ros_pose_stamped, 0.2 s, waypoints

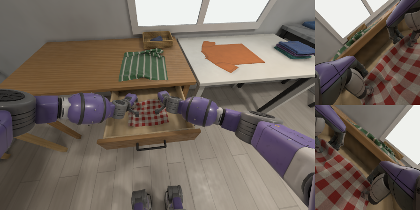R 592 -77 703, 24 0 -97, 95 21 24, 18, tips 18 33 123, 19 67 126, 4 65 125, -13 66 122. L 591 98 702, 24 0 -97, -94 26 -23, 18, tips 16 -34 124, 21 -67 125, 4 -65 125, -13 -67 123. Base. Head -6 54. Camera 172 -8 1260, 59 -6 -81, -10 -99 0
right_pose: {position: {x: 0.5918, y: -0.0769, z: 0.7031}, orientation: {x: 0.624, y: 0.771, z: 0.077, w: 0.095}}
right_gripper: {position: 0.0178}
right_thumb: {thumb_x: 0.0176, thumb_y: 0.0333, thumb_z: 0.1234}
right_index: {index_x: 0.0191, index_y: 0.0672, index_z: 0.1263}
right_middle: {middle_x: 0.0041, middle_y: 0.0650, middle_z: 0.1255}
right_ring: {ring_x: -0.0133, ring_y: 0.0661, ring_z: 0.1225}
left_pose: {position: {x: 0.5909, y: 0.0976, z: 0.7021}, orientation: {x: -0.603, y: 0.788, z: -0.073, w: 0.096}}
left_gripper: {position: 0.0175}
left_thumb: {thumb_x: 0.0157, thumb_y: -0.0336, thumb_z: 0.1240}
left_index: {index_x: 0.0208, index_y: -0.0672, index_z: 0.1251}
left_middle: {middle_x: 0.0039, middle_y: -0.0651, middle_z: 0.1253}
left_ring: {ring_x: -0.0130, ring_y: -0.0667, ring_z: 0.1226}
base: {forward: 0.0000, left: 0.0000, turn_left: 0.000}
head: {pan: -0.105, tilt: 0.942}

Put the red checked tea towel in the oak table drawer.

right_pose: {position: {x: 0.5970, y: -0.0764, z: 0.7042}, orientation: {x: 0.624, y: 0.771, z: 0.080, w: 0.099}}
right_gripper: {position: 0.0514}
right_thumb: {thumb_x: 0.0146, thumb_y: 0.0133, thumb_z: 0.1244}
right_index: {index_x: 0.0211, index_y: 0.0792, index_z: 0.1253}
right_middle: {middle_x: 0.0041, middle_y: 0.0790, middle_z: 0.1255}
right_ring: {ring_x: -0.0122, ring_y: 0.0786, ring_z: 0.1213}
left_pose: {position: {x: 0.5961, y: 0.0971, z: 0.7042}, orientation: {x: -0.606, y: 0.785, z: -0.079, w: 0.102}}
left_gripper: {position: 0.0522}
left_thumb: {thumb_x: 0.0147, thumb_y: -0.0136, thumb_z: 0.1240}
left_index: {index_x: 0.0208, index_y: -0.0792, index_z: 0.1251}
left_middle: {middle_x: 0.0039, middle_y: -0.0791, middle_z: 0.1253}
left_ring: {ring_x: -0.0128, ring_y: -0.0795, ring_z: 0.1218}
head: {pan: -0.106, tilt: 0.942}
